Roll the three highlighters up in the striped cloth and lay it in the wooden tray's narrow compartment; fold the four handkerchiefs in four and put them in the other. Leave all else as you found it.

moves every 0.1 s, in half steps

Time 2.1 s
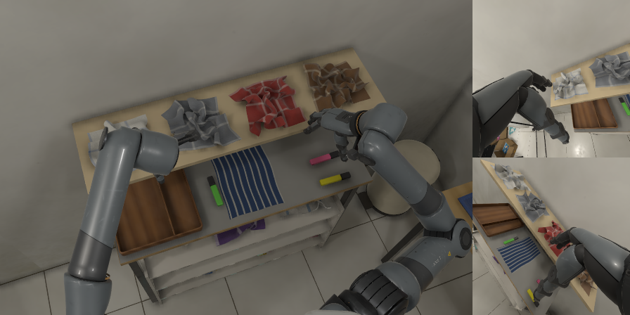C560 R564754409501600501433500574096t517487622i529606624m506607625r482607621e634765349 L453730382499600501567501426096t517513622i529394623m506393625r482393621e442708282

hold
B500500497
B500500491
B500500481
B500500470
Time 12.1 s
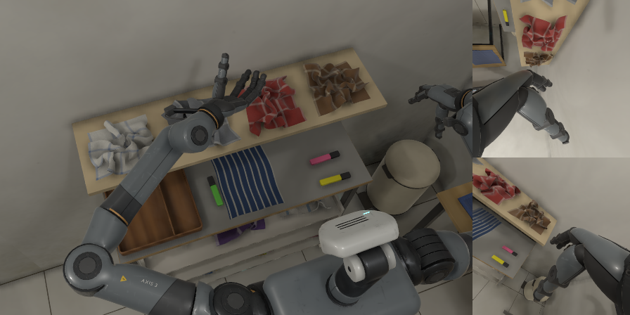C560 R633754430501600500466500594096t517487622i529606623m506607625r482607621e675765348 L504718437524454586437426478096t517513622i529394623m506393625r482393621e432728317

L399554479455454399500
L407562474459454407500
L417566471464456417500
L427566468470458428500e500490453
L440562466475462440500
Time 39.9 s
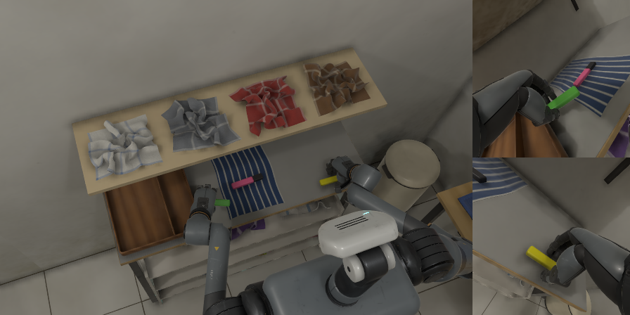C560 R597865440500600500470500595037t517520623i526573625m506573624r485574621e656796346 L487853409502595532494532405019t517471623i525435624m506435624r486436621e491815284

Rt500502500i500498500m500499500r500497500 L545506518502486501500e555508513
Ri500498500 L546504520502484501500e550506515
Rt500505499i500496499m500498500r500497500 L543506517502486501500e546504514
Rt500503500i500497500m500496500 L539506516502486501500e541502515
Rt500502500i500498500m500499500r500497500 L538508518502486501500e539500516
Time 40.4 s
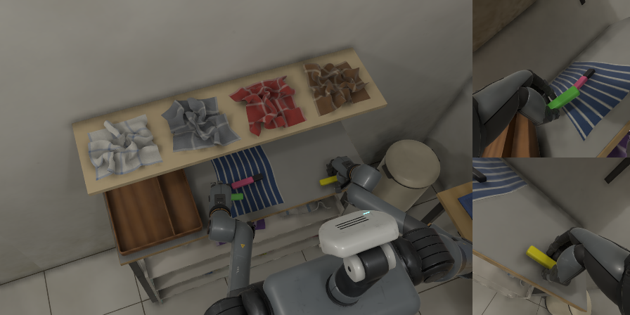C560 R597866440500600500470500595029t517525623i526569624m506571624r485570621e656796346 L498855414497594533507533406019t517471623i525435624m506435624r486436621e505816287

R500500500m500499500 L538506520502486501500e536498519
Rt500503500i500496500m500496500r500496500 L538506518500488500500e534498518
L536508517500488500500e529498519
Rt500503500i500495500m500496500r500496500 L534508518500486500500e524498521
Rt500503500m500496500 L535508521500486500500e521496524
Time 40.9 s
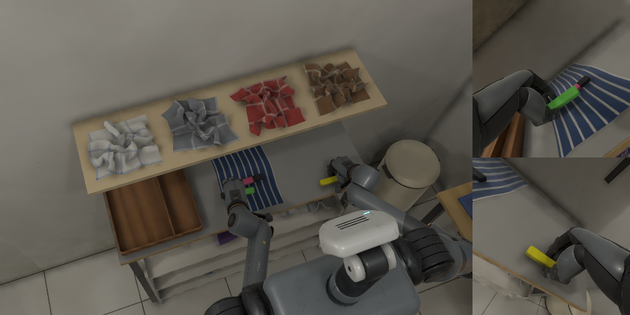C560 R597866440500600500470500595022t517527623i525565625m506566624r486565621e656796346 L508857419493594533519534408019t517471623i525435624m506435624r486436621e513816293

Rt500501500i500499500m500501500r500496500 L535508521500488500500e512498526
Rt500505499i500498499m500500499 L523506512500492500500e474504519
Rt501509497i500496498m500499499r500497499 L506504502e435508511
Rt501509498i500495499r500497499 Le418506511
Rt500509498i500494499m500498500 Le416500517
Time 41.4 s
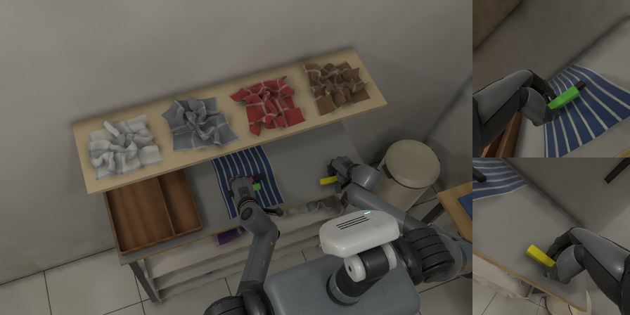C560 R597866440500600500470500595019t517529623i525565624m506565624r486563621e656796346 L513858422491594533525534409019t517471623i525435624m506435624r486436621e504817298

L496502499e418494522
Rm500498500 Le421488525
L498500499499500502500e424484530
L499500502e435482534
L511506510498494499500e477490534
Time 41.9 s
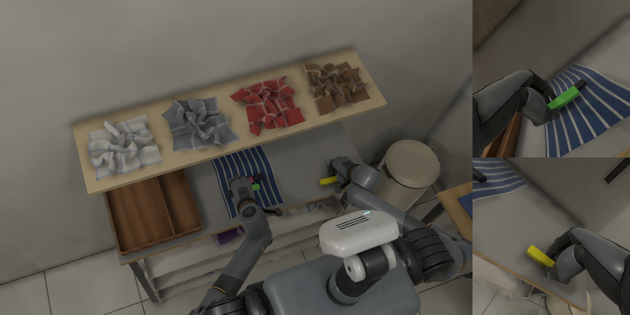C560 R597866440500600500470500595019t517529623i525564625m506564624r486562621e656796346 L513858422490594533525535410019t517471623i525435624m506435624r486436621e483813305

L529510519498488499500e521500537
L538514524500486500500e531500543
L534516525500488500500e524494547
L523518519500492500500e517494536
L511520512
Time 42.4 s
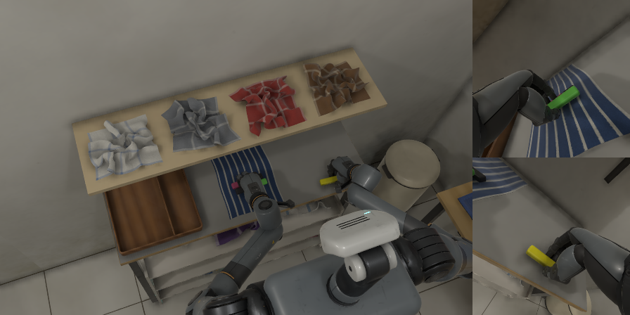C560 R597866440500600500470500595019t517529623i525564625m506564624r486562621e656796346 L521862428487594532534534413019t517471623i525435624m506435624r486436621e488812316

L502512505
L502502501500500500500
hold
hold
hold
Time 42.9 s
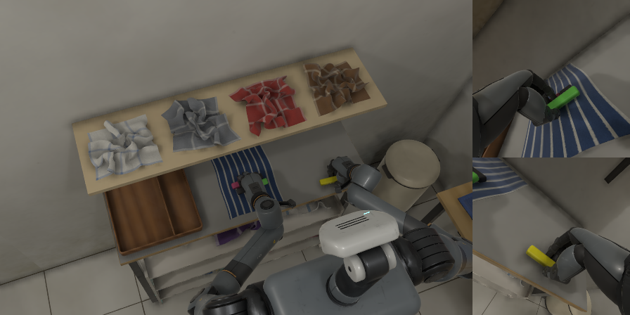C560 R597866440500600500470500595019t517529623i525564625m506564624r486562621e656796346 L522864429487594532535534413019t517471623i525435624m506435624r486436621e489812317

L494502498
L491504497
L492504497
Lt500494499i500504500r500502499
Lt500498500i500501500m500501500r500501500
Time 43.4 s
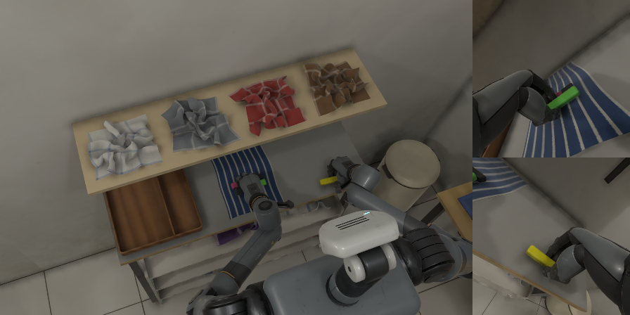C560 R597866440500600500470500595019t517529623i525564625m506564624r486562621e656796346 L520864428487594532535535413019t517471623i525435625m506435624r486436621e489812316

L498502499498498499500t500501500i500499500m500499500r500499500
Lm500498500r500498500
L500500500500500500500t500501500i500498500m500497500r500497500
Lt500502500i500498500
Li500498500
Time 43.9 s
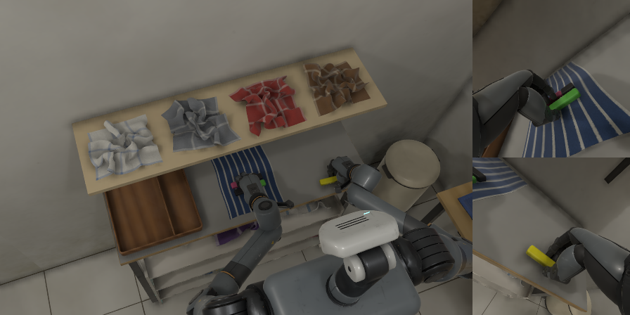C560 R597866440500600500470500595019t517529623i525564625m506564624r486562621e656796346 L520864428487594532535534413024t517473623i525433625m506432624r486433621e489812316

Lm500499500
Lt500501500i500498500m500498500r500498500
Lt500501500
Li500499500r500499500
L500500500t500501500r500498500
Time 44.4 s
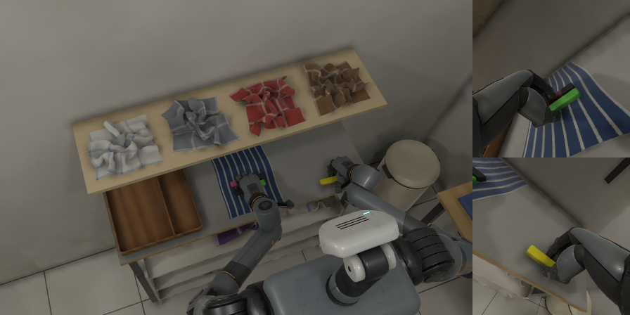C560 R597866440500600500470500595019t517529623i525564625m506564624r486562621e656796346 L520864428487594532535534413028t517475623i526431625m506430624r485431621e489812316

Lt500501500
Lt500501500
Lt500501500i500499500
Lt500501500
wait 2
R498488499 L501486498t500502500i500499500m500499500r500499500
R496476501 L499472496t500503500i500498500m500497500r500497500
R489470502 L494462487500504500500i500498500
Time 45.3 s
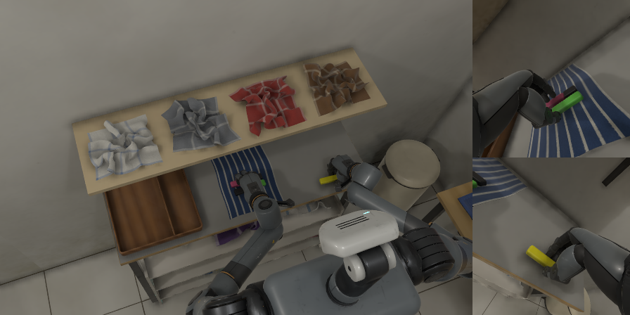C560 R596863440500600500470500595019t517529623i525564625m506564624r486562621e657795346 L520860427487594532535534413033t517478623i526429625m506429624r485428621e488813315

R481468506 L486458478500510500500t500503500i500498500m500497500
R475476506 L470468472502518501500i500498500r500499500
R471486503 L456480469502524501500t500502500i500498500m500498500r500498500
R468492501 L449486465502526501500e423480454
R465492503 L449488465504524499500t500502500i500498500m500498500e423472454
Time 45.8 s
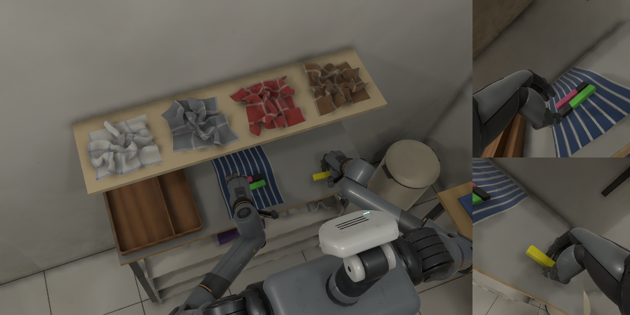C560 R589858441500600500470500595019t517529623i525564625m506564624r486562621e655797349 L510853419493593535517536408038t517480623i526426625m506426625r485425621e474810305

R459494502500498500500 L449490465503522499500m500499500
R454496503 L448490467503522499500t500502500m500499500r500499500
R448494503500498500500 L451490466503520499500
R442494503 L451490466504518501500i500499500m500499500r500499500
R440496502500498500500m500498499r500498499 L452492468504516501500r500499500
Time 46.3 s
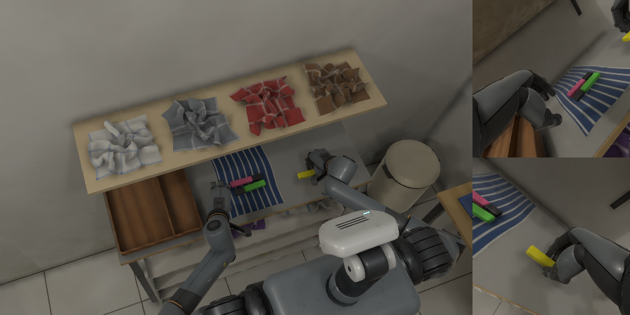C560 R575856442500600500469500595019t517529623i525564625m506564624r486562621e647801354 L497850410500592539499539408041t517482623i526424625m506424625r485424621e457801292

R438496501 L454494469503516499500t500501500i500499500m500499500r500499500
R439496504500496500500 L458492470503514499500i500499500m500499500
R439498504 L459492471503514499500t500501500i500499500m500499500r500499500
R440498502r500499500e464510523 L461494471503512499500t500501500
R442498501502498501500 L463496474503510499500i500499500m500499500r500499500
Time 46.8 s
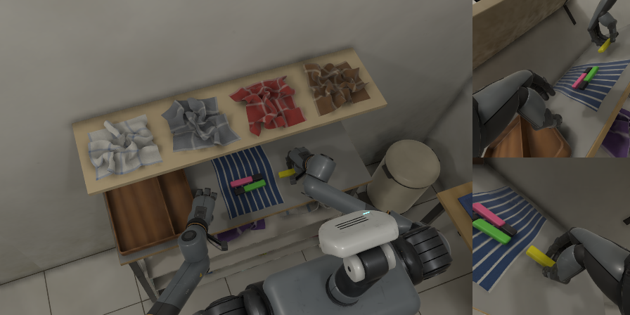C560 R558856443500600500466500594019t517529623i525564625m506564624r486563621e636805360 L486848402506591541487541410044t516483623i526423625m506423625r485423621e449792282

R451498502 L471498479503508499500
R466500501500498500500 L479498486502506501500
R483500500 L487498493
hold
hold
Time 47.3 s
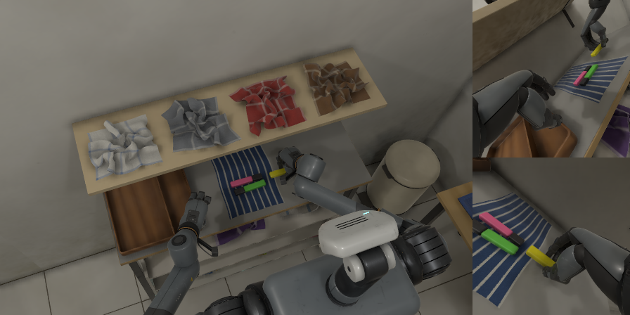C560 R552856443500600500465500594019t517529623i525564625m506564624r486563621e631806363 L482848399507591541483542411044t516483623i526423625m506422625r485423621e447789278

hold
hold
hold
R489498496
R475498493
R461500490500502500500
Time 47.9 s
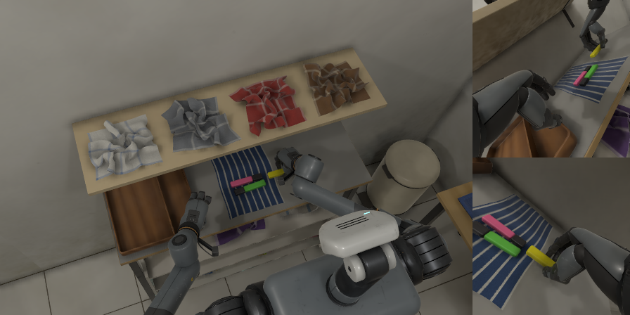C560 R550856442500600500465500594019t517529623i525564625m506564624r486563621e629807363 L483848399507591541483542411044t516483623i526423625m506422625r485423621e447789279

R452500487
R447500483500502500500
R446500485
R446502485500502500500
R446502485
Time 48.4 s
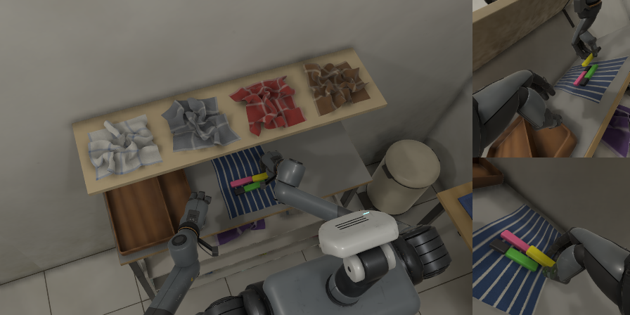C560 R536856438500600500467500595019t517529623i525564625m506564624r486563621e618809364 L482848399507591541483542411044t516483623i526423625m506422625r485423621e447789279

R446502485
R448504486500502500500e463500508
R450510486
R454518486500502500500
R471522492
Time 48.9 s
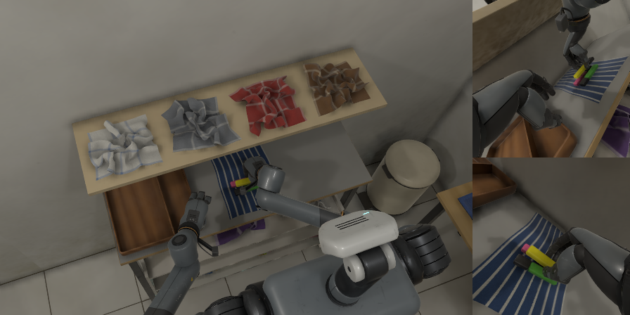C560 R522859435500600500469500595019t517529623i525564625m506564624r486563621e607809365 L482848399507591541483542411044t516483623i526423625m506422625r485423621e447789279

R489524496
R498514499
hold
hold
hold
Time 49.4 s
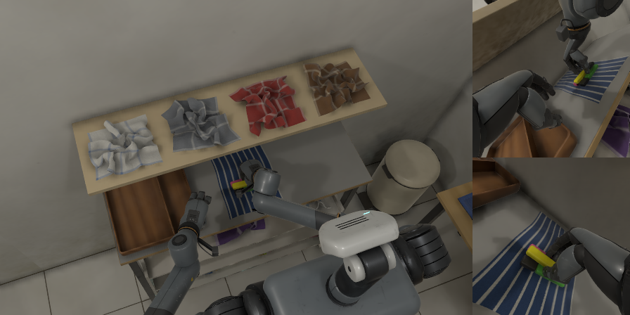C560 R520862434500600500469500595019t517529623i525564625m506564624r486563621e605810365 L482848399507591541483542411044t516483623i526423625m506422625r485423621e447789279

hold
R501502498
R503504499t501507499i500496499
Rt500502500i500499500m500499500r500499500
R500502500t500499500i500501500m500501500r500501500
R500502500t500499500i500501500m500502500r500502500
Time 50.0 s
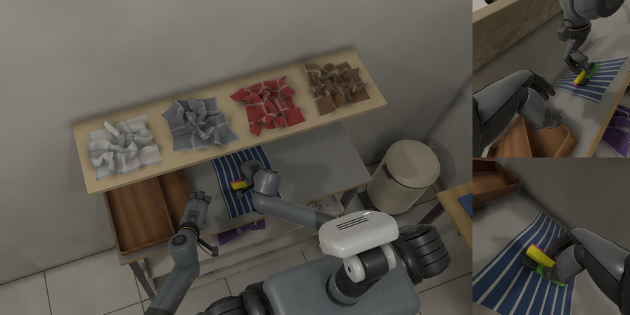C560 R520862434500600500469500595021t517527624i525565625m506564624r486563622e605810365 L482848399507591541483542411044t516483623i526423625m506422625r485423621e447789279

Rt500498500i500502500m500502500r500503500
Rt500498500i500503500m500503500r500503500
Rm500502500
hold
Ri500503500m500501500r500501500
Rt500499500i500504500m500502500r500502500
hold
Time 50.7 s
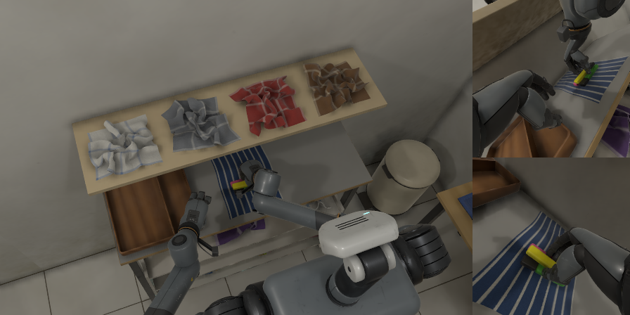C560 R520862434500600500469500595027t517525623i525569625m506568624r486567622e605810365 L482848399507591541483542411044t516483623i526423625m506422625r485423621e447789279

Rm500501500r500501500
Ri500502500
hold
Ri500501500
hold
Ri500500501
hold
Ri500499500
R500498500 Lt500499500i500501500r500501500
R500490500 L504502501498500499500m500501500
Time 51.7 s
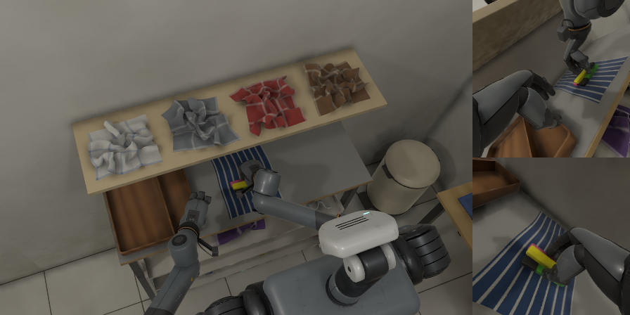C560 R520862434500600500469500595029t517524623i526570625m506569624r486568622e605810365 L482848399507591541483542411044t516483623i526423625m506422625r485423621e447789279

R502480501499500502500t500499500i500501500m500501500r500503500 L508504503494498500500t500497500i500503500m500503500r500503500
R503472499499496502500 L518506509485494501500i500502500m500501500e469474546
R508470494500494500500 L528510512480492503500t501493499i500504499m500502499r500503500e467470565
R521480488500490500500t500499500m500501501r500501499 L536514513480492503500t500501500i500501500m500501500r500502500
R535492480500486500500r500500499 L541514510482494502500t500498500i500502500m500502500r500503500
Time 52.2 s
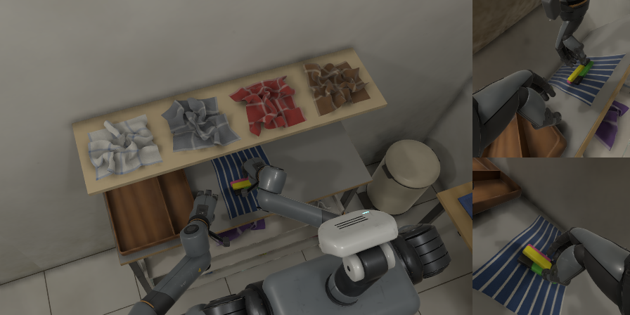C560 R523856432500600500463500593031t517523623i526571625m506571624r485571621e610809364 L489851402504596528489528405037t517479623i526426624m506425624r485427621e442784290

R542498477500484500500 L543510509484496503500t500501501
R541498474500484500500i500499500m500499500r500499500 L542510506487496502500i500501500m500500501r500502500
R539500474500486500500 L543512509487496502500t500495500i500503500m500501500
R537500473500484500500r500498500 L543514509485496501500t500496500i500504500m500505500r500502500
R538502471498482499500t501504499i500498499m500499499r500499500e554490491 L543512509485496501500i500501500m500502500r500502500
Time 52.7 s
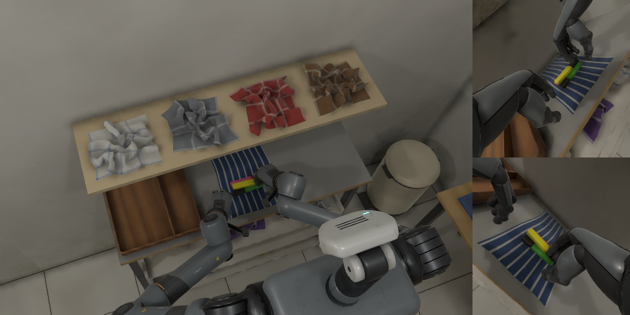C560 R534856425500600500449500586030t517523623i526570625m506570625r485570621e624809360 L501855403502599514492514401030t517476624i526430625m506428625r485430621e444788302

R536506470496482499500t500502500i500498500m500498500r500498500e553486493 L542514508487496502500t500494498i500503499m500503499r500503500
R535510468496482499500t500502500m500499500 L535516508489496502500t500498500i500502500m500504500
R532514469496482499500t500505500i500497500m500498500 L532518507489496502500t500498500m500502500
R523522476497488497500t500499500i500499500m500499500 L528524506485494501500t500496500i500503500m500501500e521512537
R514528486498494499500t500504500i500498500m500498500 L525530507485494501500t500501500i500499500e523512538
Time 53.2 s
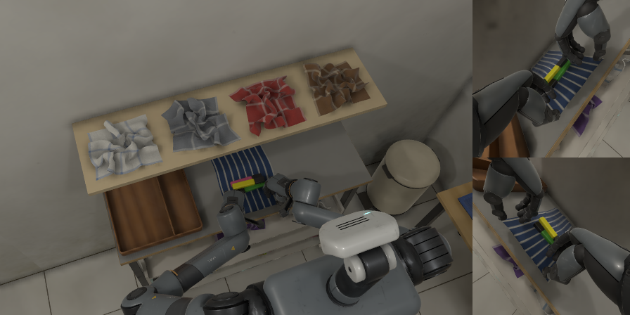C560 R542860417502600498438503578024t517527623i525567624m506568624r486568621e636806357 L510860405500600502497502400023t517471623i525433624m506431624r486432621e450792313

R507530492t500498500i500501500m500499500 L517530506489496500500i500500501m500501500e520512526
R501526496m500500501 L509524503494498500500i500499500
R499514497m500501500 L504512501
hold
hold
hold
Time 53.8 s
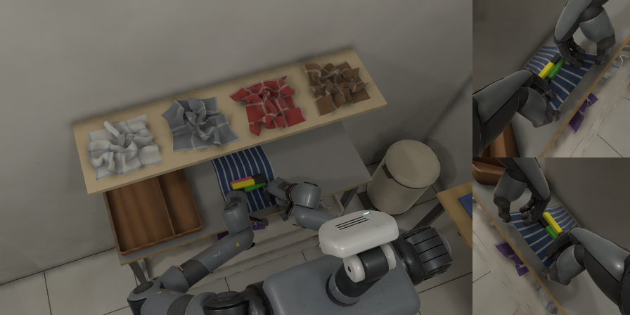C560 R543864416501600497437503578026t517526623i525567624m506568625r486568621e636807356 L512864406500600497498497400025t517474623i525432624m506432625r486432621e454794316

R500502500499498497500 L500502500498498499500
L497504501
R499504502497500497500 L497506501496500501500
R499506502497500497500 L499508502496500501500
R497506501497500497500 L501506503496500501500
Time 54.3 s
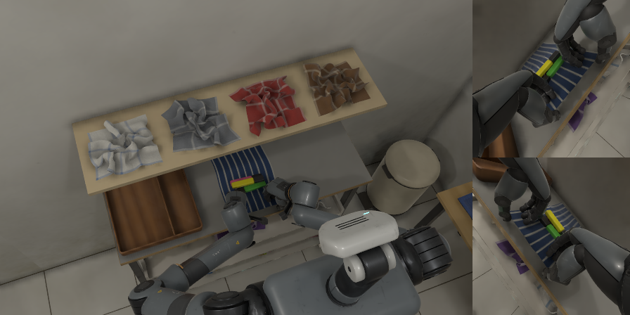C560 R543865416504600495437506577026t517526623i525567624m506568625r486568621e635807357 L512866406500600494499494400025t517474623i525432624m506432625r486432621e454794317

R500504500499500497500 L500504500
R500502500
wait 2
Li500501501
hold
R500502500
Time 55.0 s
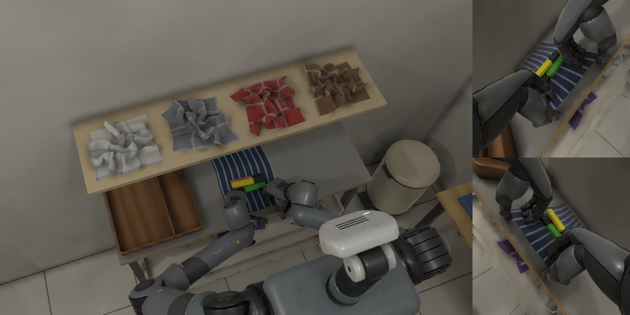C560 R543866416505600495437507577026t517526623i525567624m506568625r486568621e634807357 L512866406500600494499494400025t517474623i525433625m506432624r486432621e454794318

R500504500
hold
R500504500
hold
L500502500
Ri500501501
hold
Li500500499
R501502498
hold
Ri500502500 L500502500
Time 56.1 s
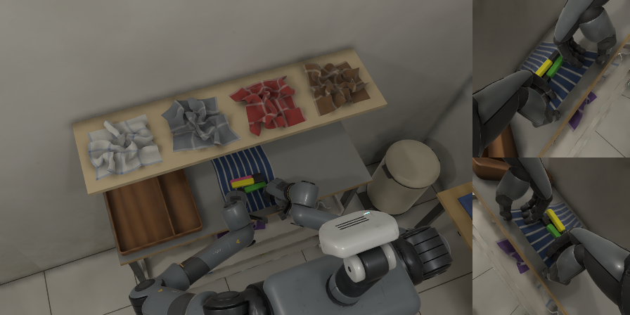C560 R542866416504600495437507577025t517526623i525567625m506568624r486568621e634807357 L512866406500600493499493400025t517474623i525433624m506432624r486432621e454794318

hold
Li500499500
hold
R500502500
hold
R501502498 L501502498i500500501
R501502496 L502502494
R503504492 L503502491498500499500
R503504491 L504504489
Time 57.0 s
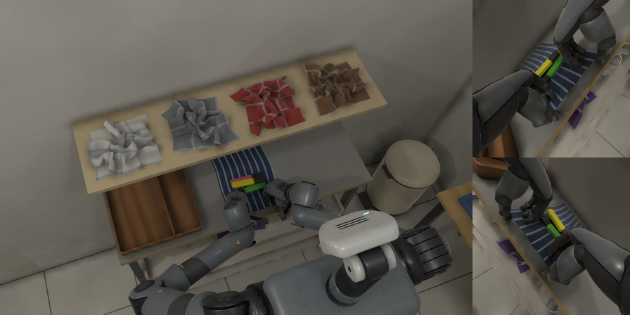C560 R543866416504600495437507577026t517526623i525569625m506568624r486568621e635807357 L512866405500600493499493400026t517474623i525431625m506432624r486432621e454794317

R504504489 L504504489
R504504489 L504504489
R504504489i500499500 L504502489
R506504489i500498500 L502502488i500502500
R507504487 L502504488
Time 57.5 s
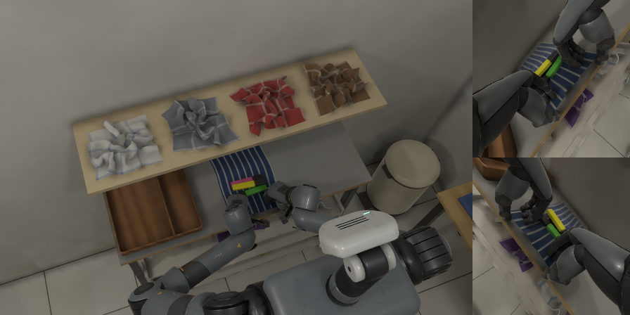C560 R543866413504600495437506577027t517526623i526570625m506568624r486568621e636807355 L513866402500600493499493400026t517474623i525431625m506432624r486432621e454795316

R506504489i500497500 L504504489
R504504489 L504502489i500502499
R504502489 L504502489
R506504489 L502502488
R506504489i500498499 L501502490
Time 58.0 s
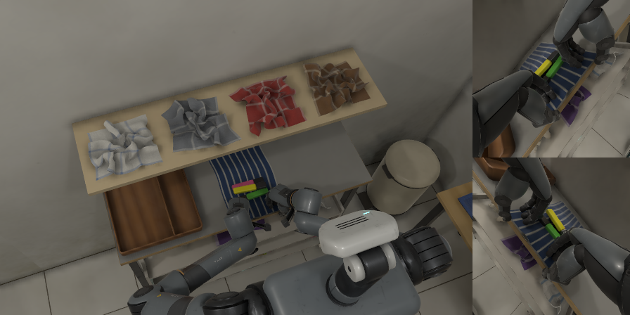C560 R544866411504600495437506577026t517526623i525568625m506568624r486568621e637807353 L514866400500600493499493400025t517474623i525433624m506432624r486432621e454795314

R504502489 L503502491
R504502489 L506502489
R503502491 L504502489
R504502489 L504502489
R504502489 L503502491
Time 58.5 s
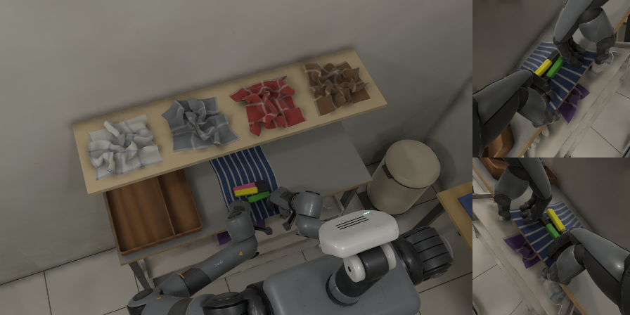C560 R546866408505600495437507577025t517526623i525566624m506568624r486568621e639807351 L515866397500600493499493400025t517474623i525433624m506432624r486432621e453796312

R503502491i500500501 L503502491i500500501
R503504492 L503502491
R502504494
R502504494i500500499 L501504496
Ri500500499 Li500500499
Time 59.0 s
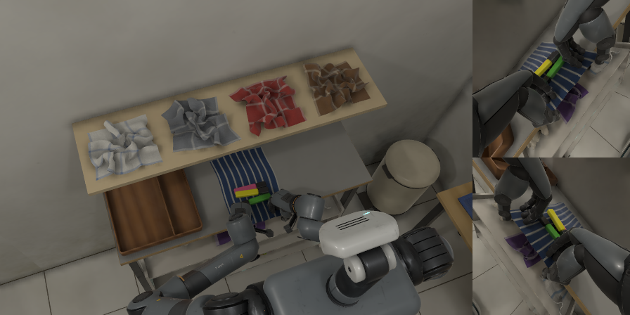C560 R546866406504600495437506577026t517526623i525567625m506568624r486568621e639807350 L515866395500600493499493400025t517474623i525432625m506432625r486432621e453796311

hold
hold
hold
Re510486531 Li500501500
Re520470558
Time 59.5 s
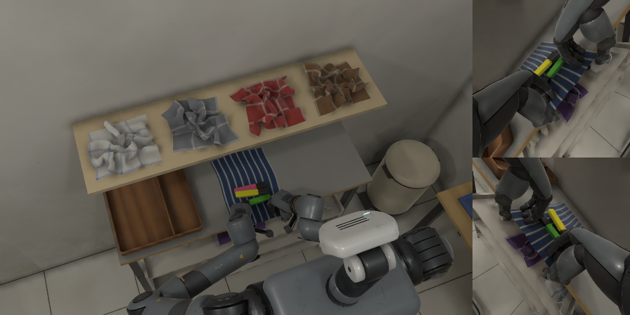C560 R546866406505600495437507577026t517526623i525568624m506568624r486568621e641806352 L515866395500600493499493400025t517474623i525432624m506432624r486432621e453796311

Re521462567
Ri500500501e516458567
Re512458562 Li500501500
R503504499501500503500i500500501e509472535 L501504498504500501500
R504506499506500506500 L499504496508500501500
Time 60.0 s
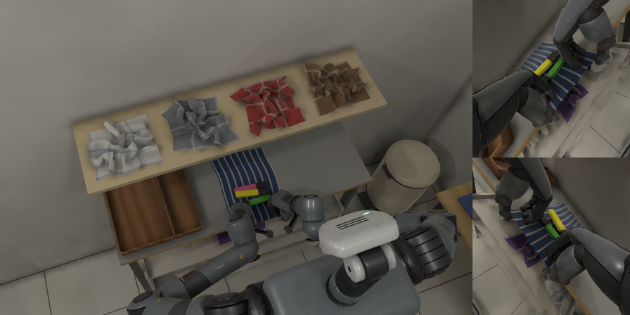C560 R546866406504600496437505577025t517526623i525567625m506568624r486568621e645796367 L515866395500600494499494400025t517474623i525432624m506432624r486432621e453796310

R506506496511500510500 L498506493515500501500i500501500
R508506494515500512500 L499506491521500501500
R508508496518500515500 L499506491525500500500
R506508496520500516500 L500508494525500500500
R504506495520500516500i500500499 L500508494525500500500
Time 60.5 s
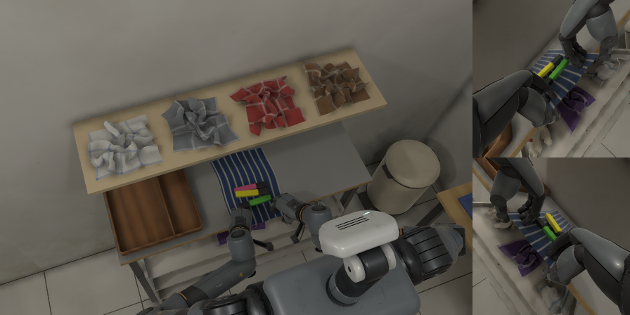C560 R547867405491599511437486576026t517526623i525568625m506568624r486568621e649798357 L515867394499599514499514401025t517474623i525432625m506432624r486432621e455799301

R503506497520500516500i500499499 L500506494526500499500
R503506497519500517500 L499508496526500499500e513510464
R501506496519500517500e497518437 L501508496526500499500
R501506498520500516500 L501508498525500500500
R501506498520502516500 L499508497525500500500i500499500
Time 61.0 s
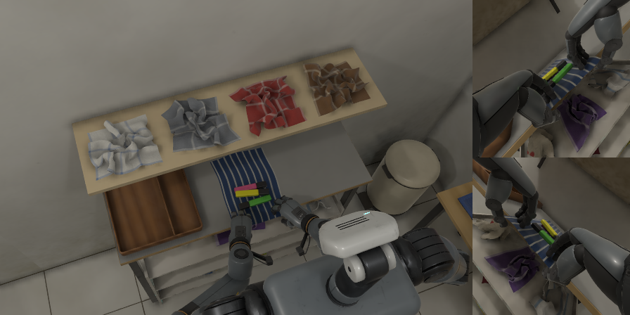C560 R547868405476593529441463571025t517526623i525567624m506568624r486568621e649803340 L515868393499593537499537407025t517474623i525433624m506432624r486432621e459802291

R503508499520502516500e487514447 L498508499526500499500
R503510497518500515500e503498499 L498508499526500499500
R501510498518498515500 L500508500523500500500
R500508500517498517500 L499508502523500500500
R500506500516500514500m500499500 L499508502522500499500
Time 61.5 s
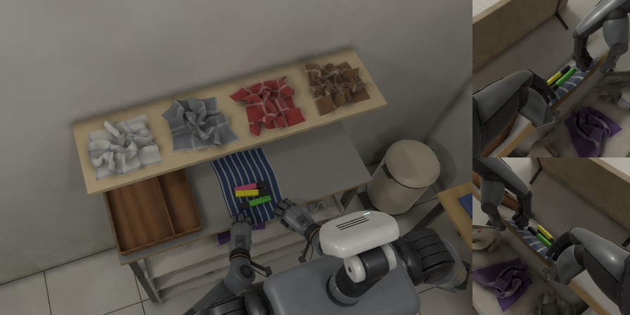C560 R547870405464582545448442563026t517526623i525567624m506568624r486568621e649803339 L516869393500582558500558418025t517474623i525432624m506432624r486432621e462804289

R500506500511500510500 L497506501515500499500
R498504499506498506500 L497504501509500499500
R497502501
Lm500501500
hold
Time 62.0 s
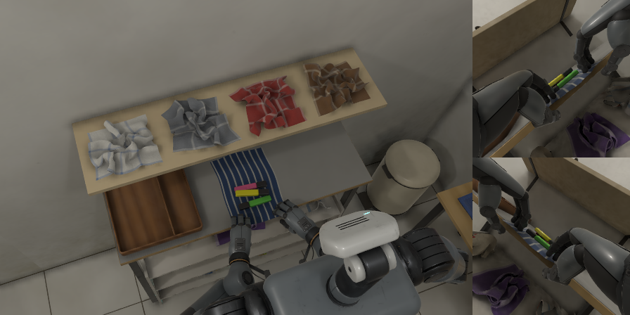C560 R547870405459577549451436559026t517526623i525567624m506568624r486568621e649802343 L516870394500576564500564424025t517474623i525432624m506432624r486432621e462804290

Rm500499501
Lr500501500
R499498502t500502500m500500501r500496500 L499498502t500498500i500501500r500505500
R499496504t501508498i500496499m500498499r501494500 L497496503497502501500t501492498i500504499m500502499
R499494504t500499500i500501500m500499499r500497500 L497494503t500500501i500500501m500501500r500503500
